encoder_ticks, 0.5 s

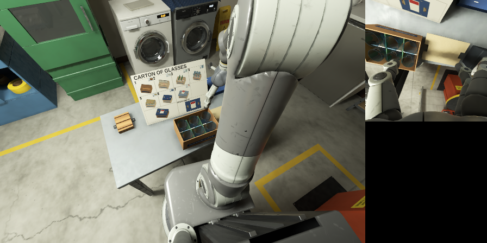R joints -1 10 -24 116 -18 70 28, 447 -161 208, -10 -1 -100, 33 -94 -2, 143, tips 0 -80 179, 30 127 155, 0 86 178, -30 126 156. Torso joints 717. Base. Camera 7 140 772, 52 -13 -84, -24 -97 0
2037,2158,1778,3373,1842,2844,2370,143,0,-80,179,30,127,155,0,86,178,-30,126,156,717,0,0,2048

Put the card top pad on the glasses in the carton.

2104,2362,1743,3250,1835,2879,2353,152,0,-96,174,30,127,154,0,98,175,-30,127,156,717,0,0,2048
